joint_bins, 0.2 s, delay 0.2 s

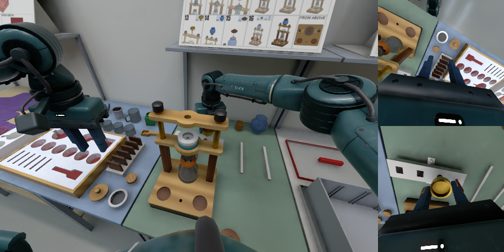R joints 98 2 -111 52 -71 79 32, 577 -23 886, 0 0 -100, 24 -97 0, 49. L joints 119 69 -96 129 -69 100 -114, 323 263 1025, 0 1 -100, -8 100 1, 38. Torso joints 337. Base. Head 6 39. Camera 115 9 1276, 77 8 -63, 10 -99 0

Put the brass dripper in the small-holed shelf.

144 155 131 173 127 130 130 90 128 128 128 128 128 128 128 87 128 128 128 128 128 128
